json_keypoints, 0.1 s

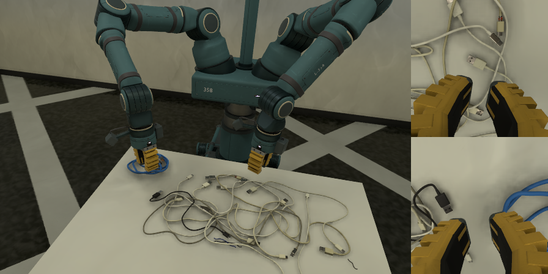R 603 -203 80, 5 9 -99, -63 -77 -11, 23. L 549 113 99, 1 -9 -100, -92 38 -4, 18. Camera 1243 103 611, -83 -18 -53, -23 97 3
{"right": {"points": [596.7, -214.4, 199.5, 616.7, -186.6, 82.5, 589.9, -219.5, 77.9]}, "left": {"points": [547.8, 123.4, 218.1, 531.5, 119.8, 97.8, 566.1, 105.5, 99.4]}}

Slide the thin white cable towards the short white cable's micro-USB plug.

{"right": {"points": [618.6, -192.1, 187.0, 634.1, -168.0, 68.6, 611.8, -202.3, 65.8]}, "left": {"points": [542.2, 156.5, 198.4, 526.9, 158.1, 78.1, 559.1, 142.4, 79.1]}}
